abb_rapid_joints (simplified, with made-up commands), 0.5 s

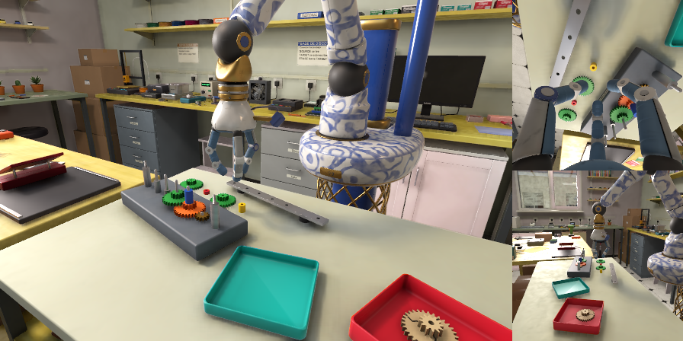R joints 3 27 -9 110 6 44 -5, 486 -80 102, 0 0 -100, 98 -19 0, 33, tips 0 -25 146, 22 12 147, -21 12 146. Torso joints 567. Camera 945 296 327, -77 -53 -36, -57 82 1
MoveAbsJ [3.1,26.9,-9.1,109.7,5.7,43.8,-4.5], v10, fine, tool0;
g_MoveTo 33.4;
Set_thumb [0.0,-24.9,146.0];
Set_index [21.8,12.3,147.0];
Set_middle [-20.9,12.1,146.2];
Set_torso [567.2];

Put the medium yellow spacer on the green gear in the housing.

MoveAbsJ [3.6,32.5,-7.5,113.7,6.9,34.6,-5.9], v150, fine, tool0;
g_MoveTo 33.5;
Set_index [21.6,12.3,147.1];
Set_middle [-21.2,12.3,146.3];
